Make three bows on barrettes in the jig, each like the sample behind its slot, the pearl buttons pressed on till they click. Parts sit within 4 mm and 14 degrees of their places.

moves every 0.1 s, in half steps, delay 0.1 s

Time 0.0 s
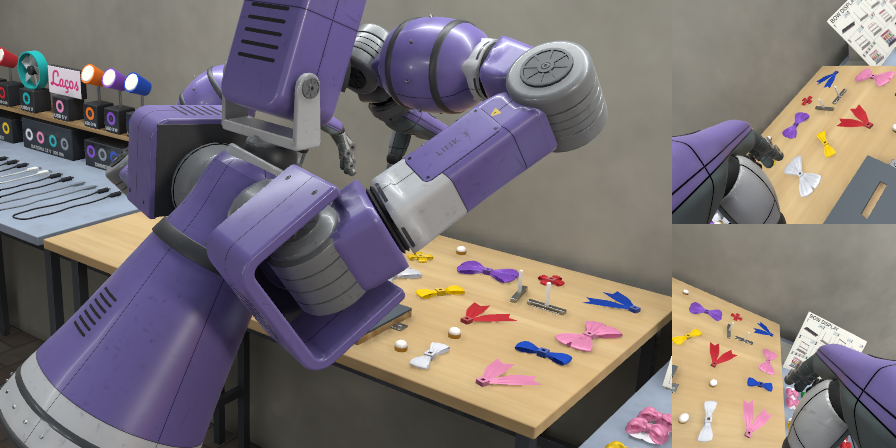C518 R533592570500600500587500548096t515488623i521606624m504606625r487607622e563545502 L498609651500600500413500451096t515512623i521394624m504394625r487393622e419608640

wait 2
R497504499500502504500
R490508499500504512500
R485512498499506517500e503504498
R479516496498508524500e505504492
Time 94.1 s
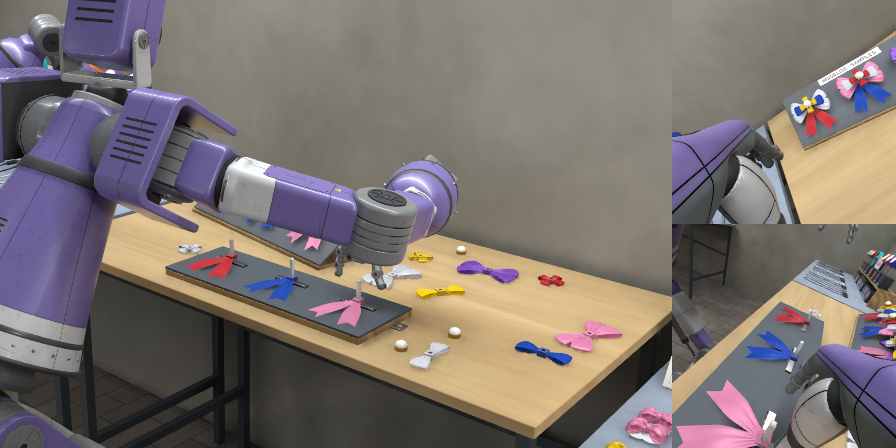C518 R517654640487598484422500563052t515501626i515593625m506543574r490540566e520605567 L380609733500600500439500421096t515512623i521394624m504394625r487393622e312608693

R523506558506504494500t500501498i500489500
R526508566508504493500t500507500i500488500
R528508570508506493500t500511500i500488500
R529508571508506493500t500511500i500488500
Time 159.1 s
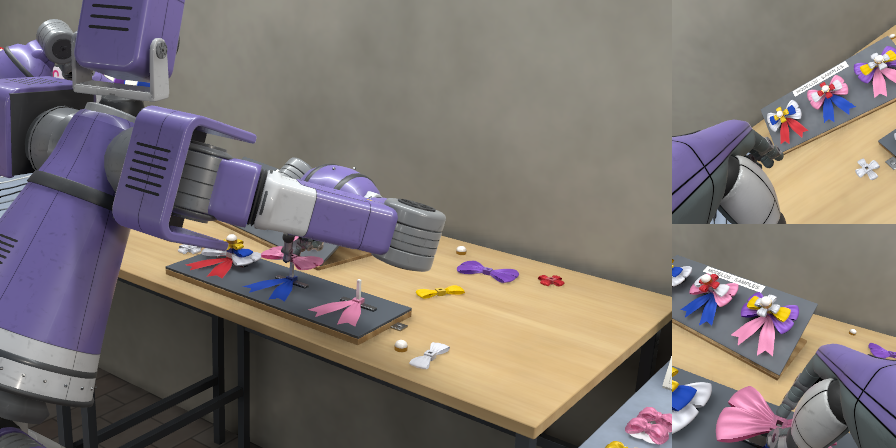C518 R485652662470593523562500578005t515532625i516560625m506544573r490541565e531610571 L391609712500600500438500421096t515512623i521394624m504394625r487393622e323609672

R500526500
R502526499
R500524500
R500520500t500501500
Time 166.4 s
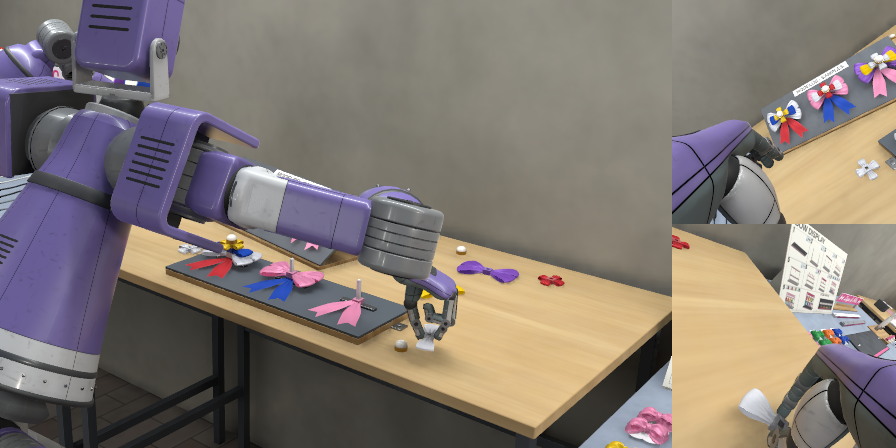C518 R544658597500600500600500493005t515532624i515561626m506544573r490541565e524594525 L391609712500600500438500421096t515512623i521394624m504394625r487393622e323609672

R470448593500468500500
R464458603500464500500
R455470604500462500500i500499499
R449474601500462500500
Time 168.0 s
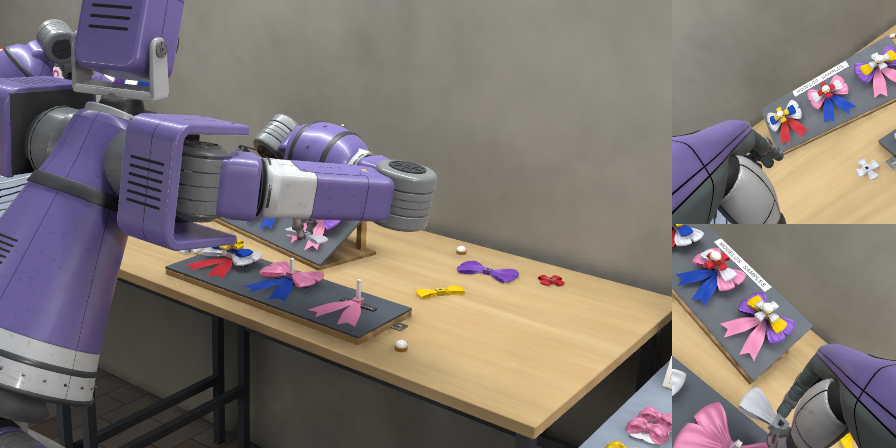C518 R489641664500600500553500585005t515532624i516561625m506544573r490541565e529600588 L391609712500600500438500421096t515512623i521394624m504394625r487393622e323608672

R498516501
R500506500
hold
hold
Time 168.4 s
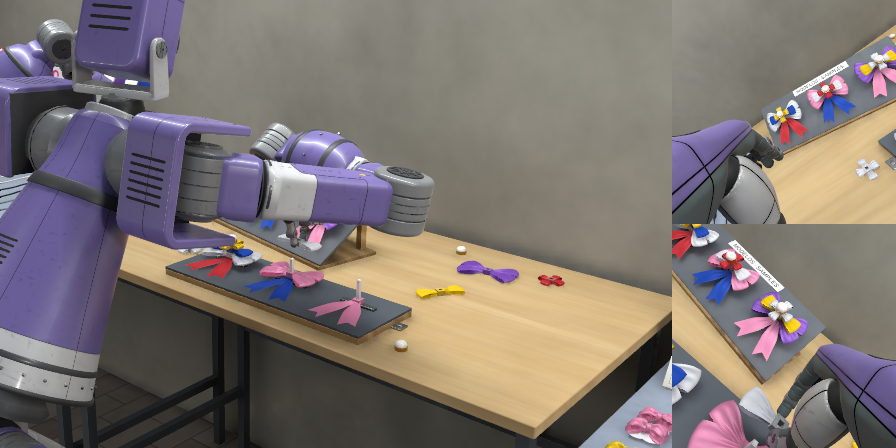C518 R488645665500600500551500586005t515532624i516561625m506544573r490541565e528602589 L391609712500600500438500421096t515512623i521394624m504394625r487393622e323609672

R495504496500492500500
R491510493500486500500
R490512495500484500500
R490512495500484500500
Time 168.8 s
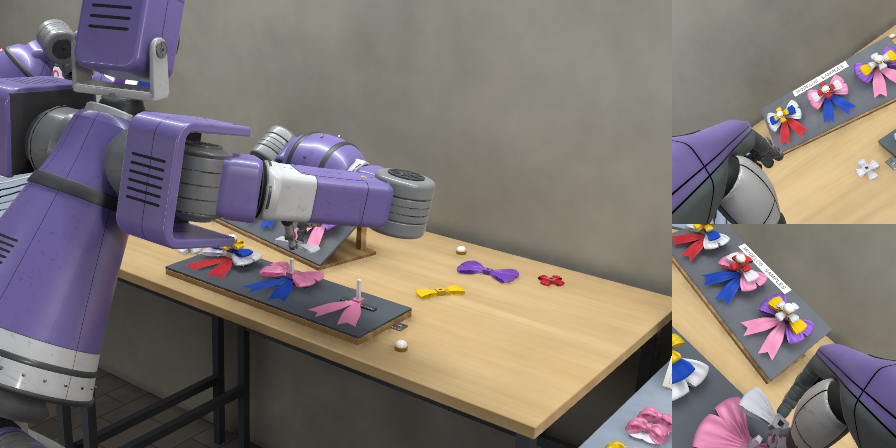C518 R486646664500600500545500589005t515532624i516561625m506544573r490541565e528603587 L391609712500600500438500421096t515512623i521394624m504394625r487393622e323609672

R490512495500484500500
R491512493501486502500t500502500
R495512496
R499512498500498500500
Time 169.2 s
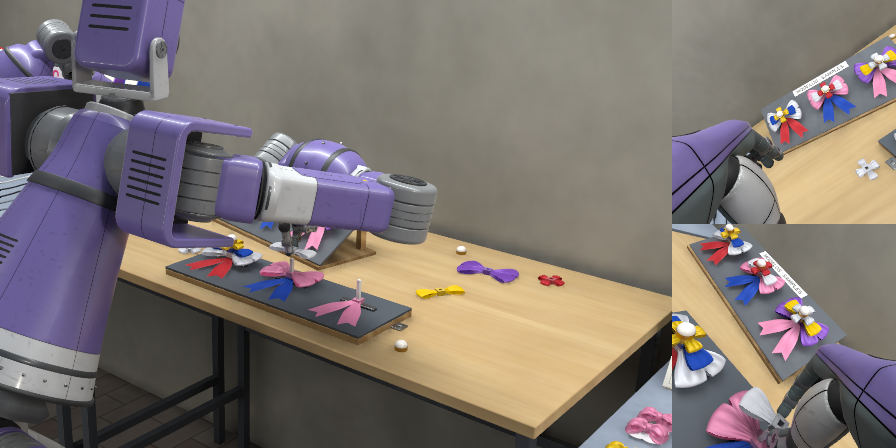C518 R485648663500600500535500594005t515532625i516561625m506544573r490541565e529604585 L391609712500600500438500421096t515512623i521394624m504394625r487393622e323609672

R500512500
R501508502
R500508500e502496499
R500510500
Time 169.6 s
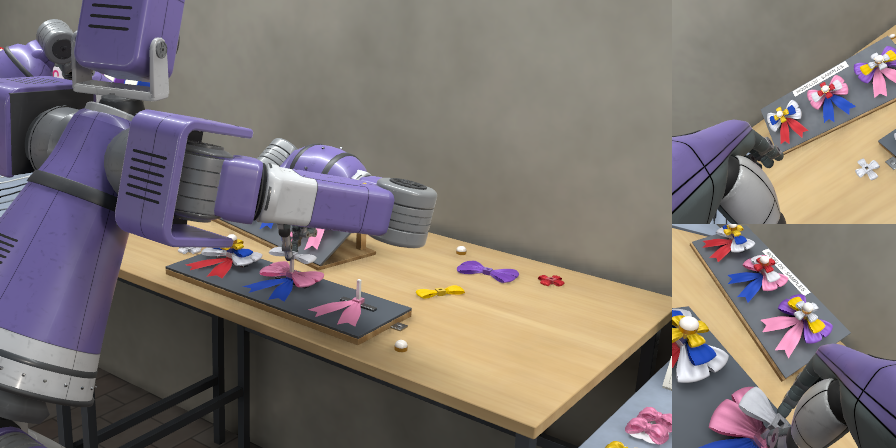C518 R485651663500600500535500594005t515532625i516561625m506544573r490541565e529605584 L391609712500600500438500421096t515512623i521394624m504394625r487393622e323609672

hold
hold
hold
R500512500
R500522500
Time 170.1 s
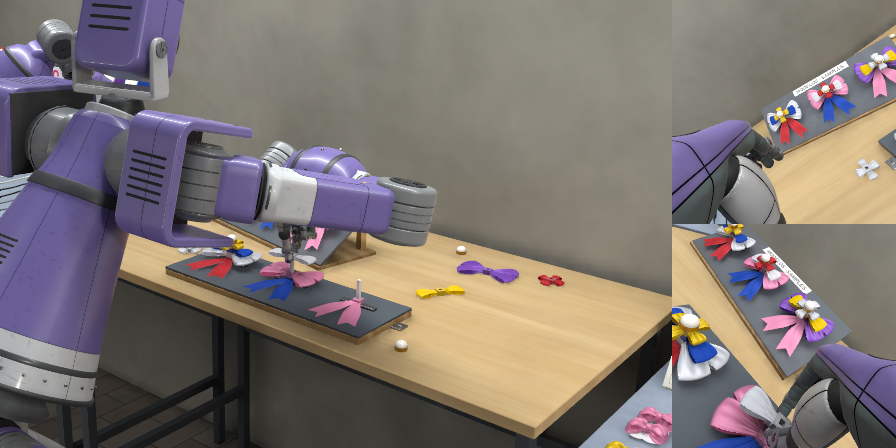C518 R485652663500600500535500594005t515532625i516561625m506544573r490541565e529605584 L391609712500600500438500421096t515512623i521394624m504394625r487393622e323609672

R500526500
R500520500t500500499i500501500
R500512500t500499500m500500501r500500501
Rt500496500i500505500
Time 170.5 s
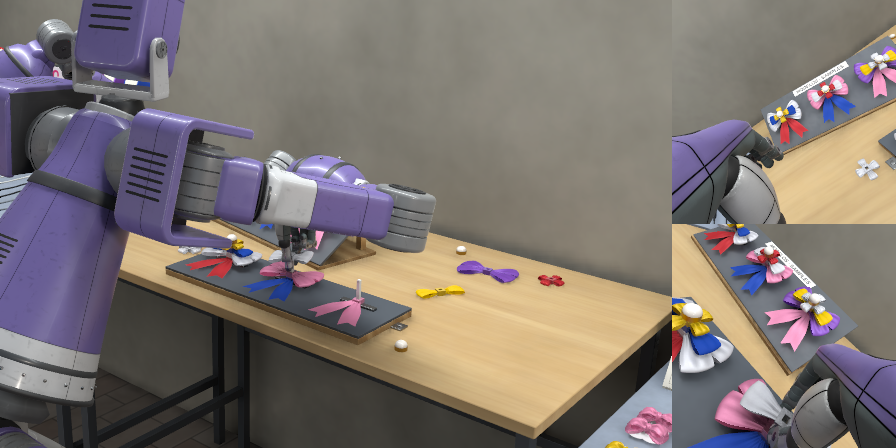C518 R485657663500600500535500594004t515533624i516560625m507544573r490541565e528608584 L391609712500600500438500421096t515512623i521394624m504394625r487393622e323609672

Rt499493500i499507500
hold
Rt500496500
hold
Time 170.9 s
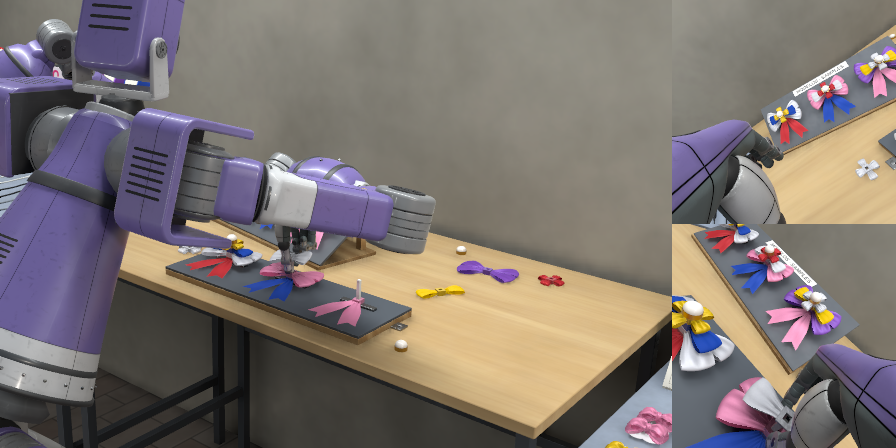C518 R485657663500600500535500594013t515527624i515567625m507544574r490541566e528608584 L391609712500600500438500421096t515512623i521394624m504394625r487393622e323609672

hold
hold
R500494500500514500500t500497500i500504500
R500488500500528500500t500496500
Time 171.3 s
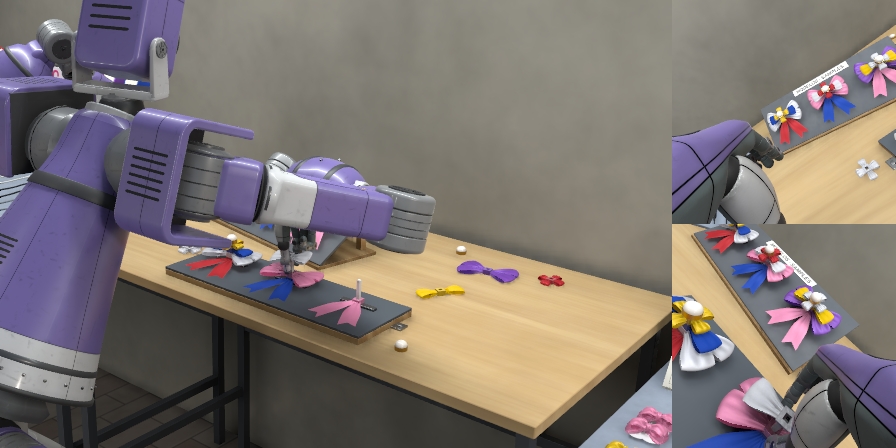C518 R485657663500600500535500594015t515526624i515567625m507544574r490541566e528608584 L391609712500600500438500421096t515512623i521394624m504394625r487393622e323609672

R500484500500530500500
R500486500500526500500
R500486500500526500500
R500486500500524500500e490492527
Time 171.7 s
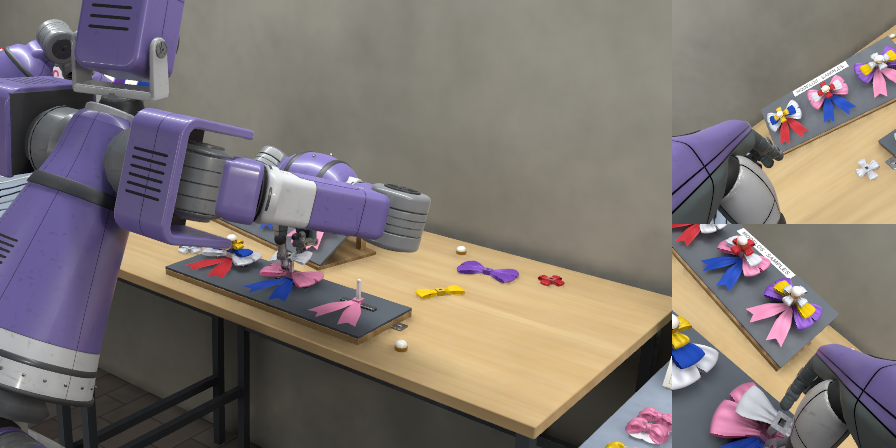C518 R485654662500600500555500584020t515522624i515571625m507544574r490541566e526609590 L391609712500600500438500421096t515512623i521394624m504394625r487393622e323609672

R501492502499516498500e498492515
R501496502
hold
Rt500504500i500499500
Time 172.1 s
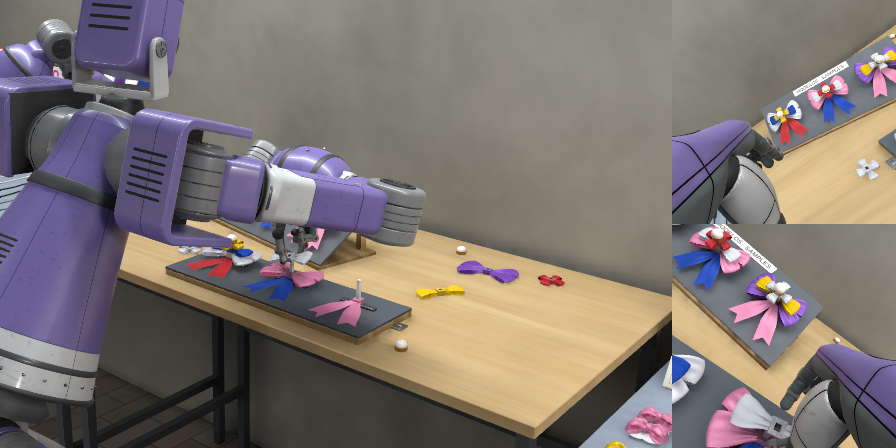C518 R485652663500600500563500578020t515522624i515571625m507544574r490541566e525608592 L391609712500600500438500421096t515512623i521394624m504394625r487393622e323608672

Rt500506500i500497500
hold
Rt500505500i500497500
Rt500504500i500497500
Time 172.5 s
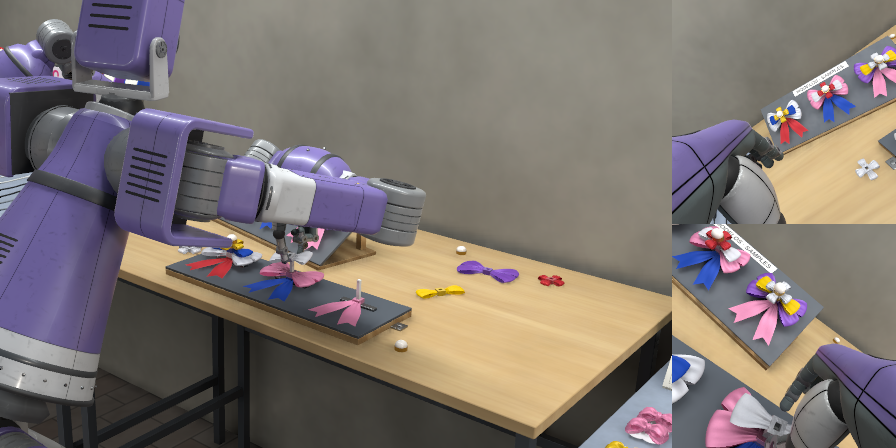C518 R485652663500600500562500578014t515527624i515569625m507544574r490541566e525608592 L391609712500600500438500421096t515512623i521394624m504394625r487393622e323608672

Rt500504500i500497500
Rt500504500i500497500
Rt500504500i500497500
Rt500504500i500497500
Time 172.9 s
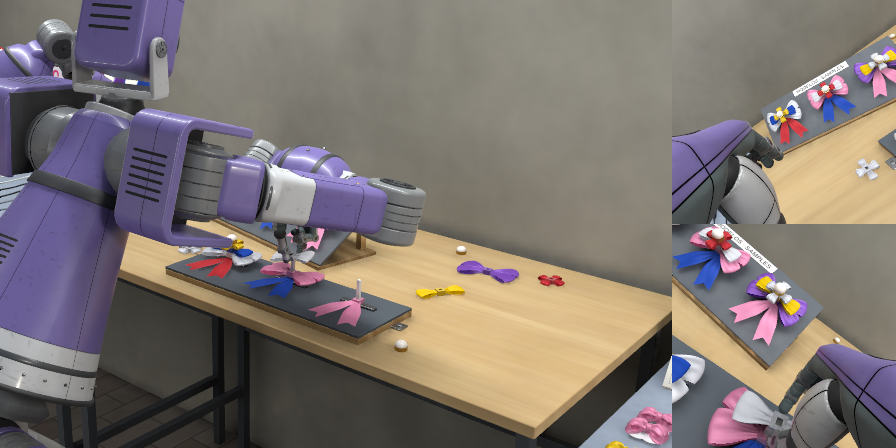C518 R485652663500600500562500578008t515532624i515566625m507544574r490541566e525608592 L391609712500600500438500421096t515512623i521394624m504394625r487393622e323608672

Rt500504500i500496500
Rt500500499i500501500
Rt500501499i500499499
Rt500502499i500498499m500500499r500500499
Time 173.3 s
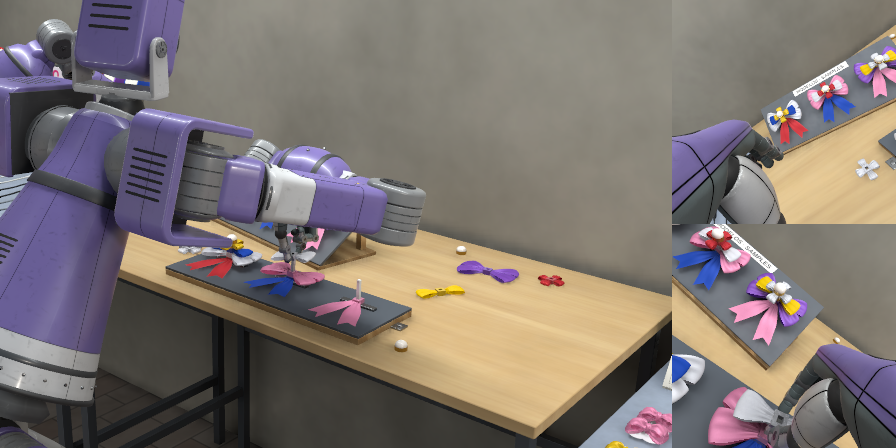C518 R485652663500600500562500578005t515534625i515564625m507544574r490541566e525608592 L391609712500600500438500421096t515512623i521394624m504394625r487393622e323608672

Rm500500498r500500498
Ri500498500
Rt500502500
hold
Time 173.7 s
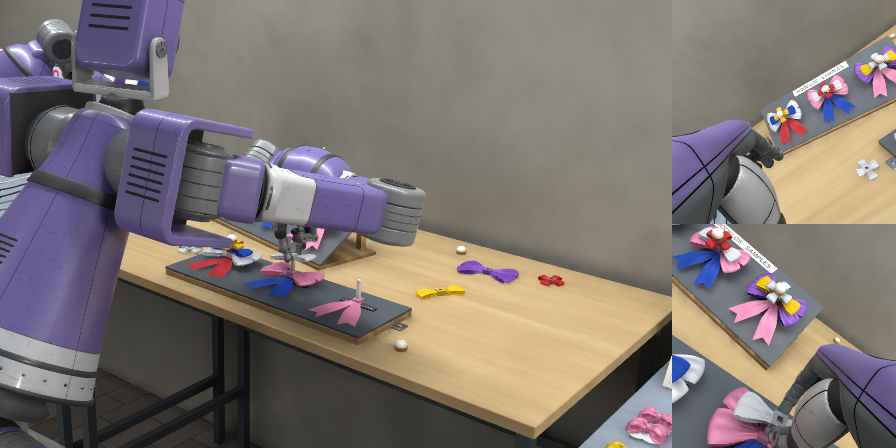C518 R485652663500600500562500578004t515535624i515563625m507544572r490541564e525608592 L391609712500600500438500421096t515512623i521394624m504394625r487393622e323608672

hold
hold
R501500497507498512500
R503500493515498521500
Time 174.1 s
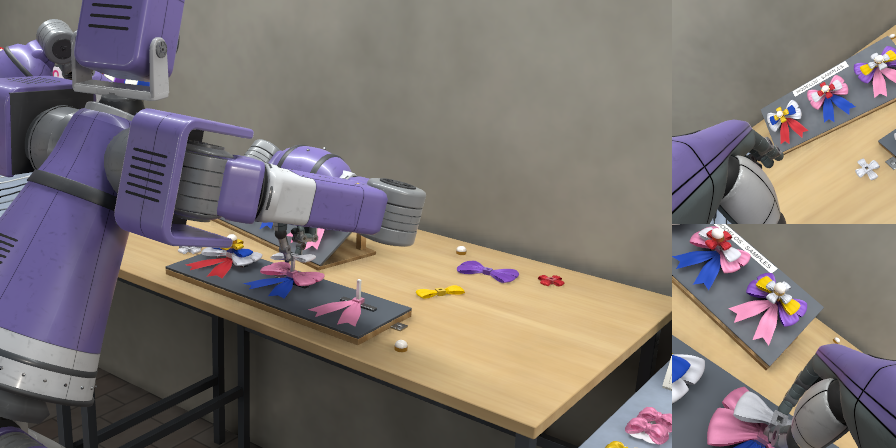C518 R485652663500600500562500578004t515535624i515563625m507544572r490541564e525608592 L391609712500600500438500421096t515512623i521394624m504394625r487393622e323608672

R505502490519498524500
R505502492519498524500m500500499
R502502496512500516500
R500504500
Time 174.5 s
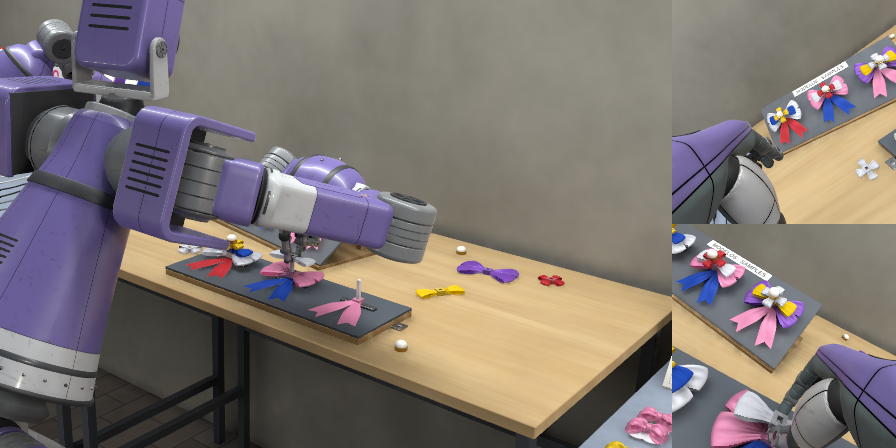C518 R485652662483598513561500579004t515535624i515563625m507544572r490541564e529611578 L391609712500600500438500421096t515512623i521394624m504394625r487393622e323609672

R498506501
R500508500
hold
hold
